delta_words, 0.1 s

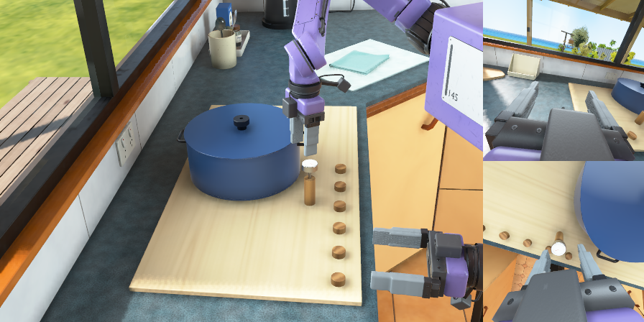R 98 649 1145, -3 100 -1, -38 0 93, 55. L 175 606 697, -98 0 22, 22 0 98, 94. Base. Camera 817, -3 51 86, 100 6 0

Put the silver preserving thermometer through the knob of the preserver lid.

R right 12 down 14 near 12 cw 1 tipright 1 L away 1 tipaway 0 B500500500
